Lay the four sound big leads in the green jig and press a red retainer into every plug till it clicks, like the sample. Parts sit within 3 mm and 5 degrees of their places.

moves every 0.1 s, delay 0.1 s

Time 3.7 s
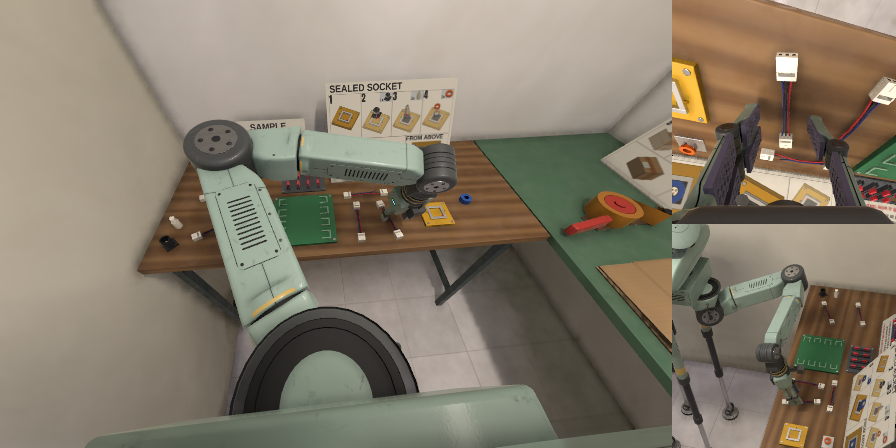C552 R541622356495593536405507470049e454555329

R497507506
R495512511
R496517512
R497516509
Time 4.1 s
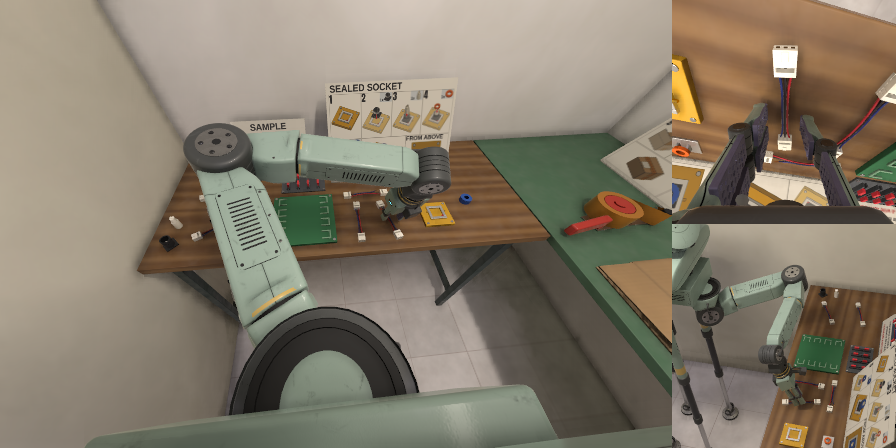C552 R540625359495593536405507470029e454557329

R499511504
hold
hold
R500500500500499500481
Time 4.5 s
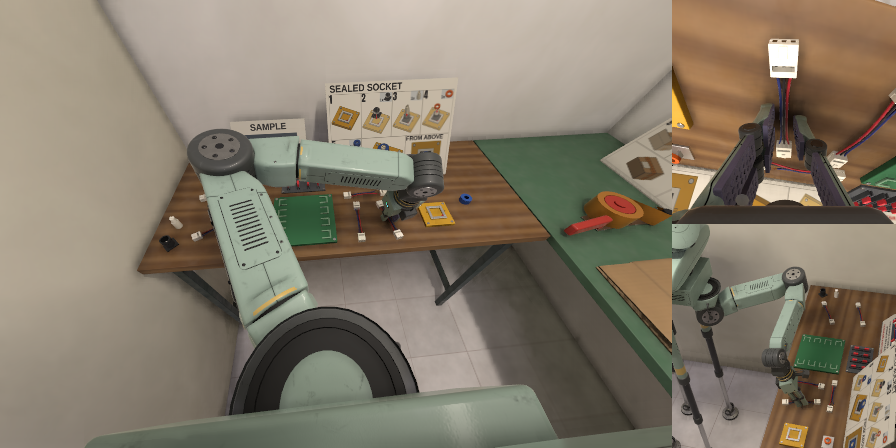C552 R540629360495593537405507470019e453559329

hold
R500501500500500500500
hold
R500500500
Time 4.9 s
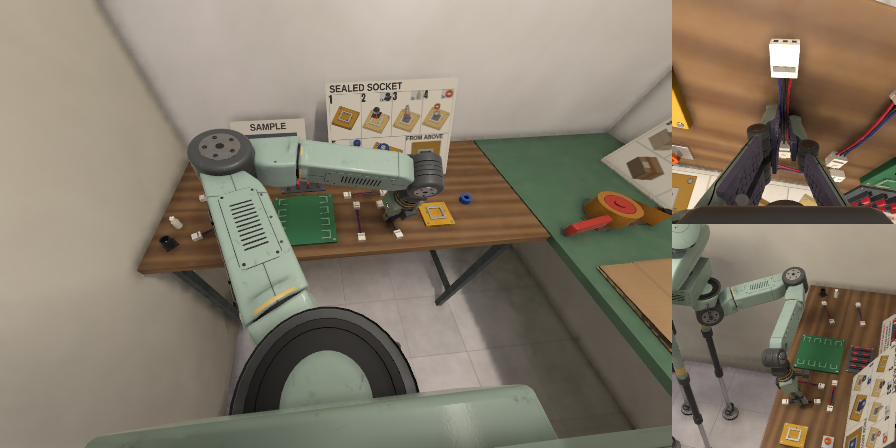C552 R540629360495593537405507470008e453559329

hold
R500498500
R500487500
R498474500500501500500
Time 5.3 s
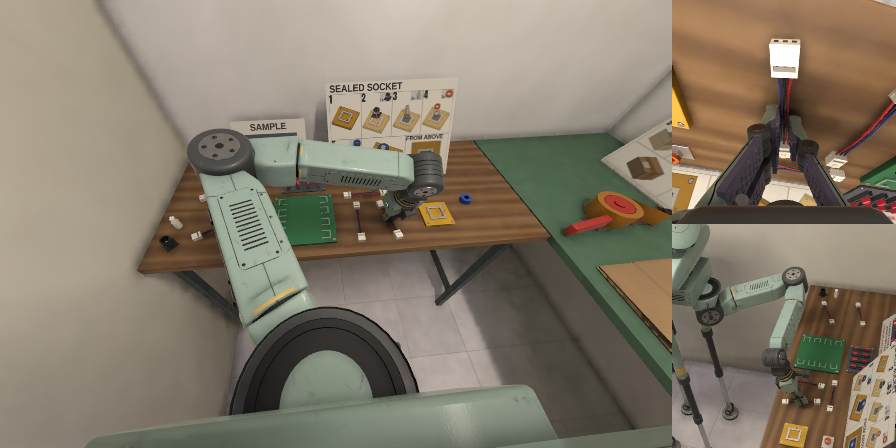C552 R540628360495593536405507470007e453559329

R491466498498508501500e487488489
R483465496496516502500
R474474494494523502500
R468485492493527502500
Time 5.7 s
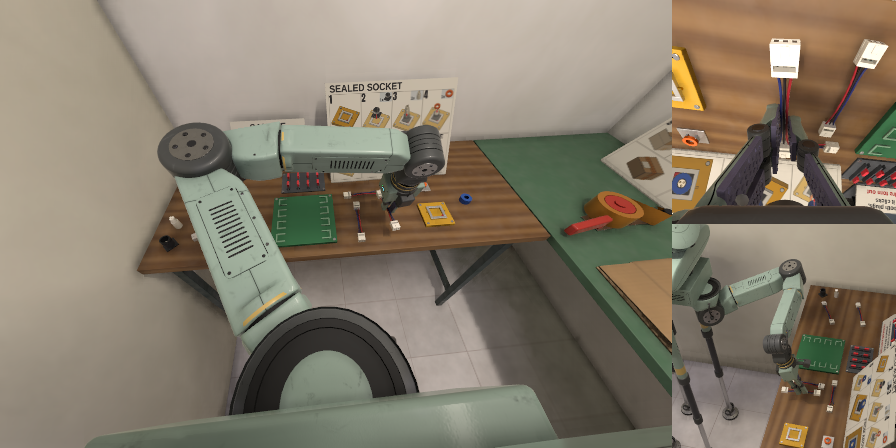C552 R535615359499594534401505484007e448554325

R464495491494529502500
R463498491495530501500
R463500491496530501500
R464500491496530500500
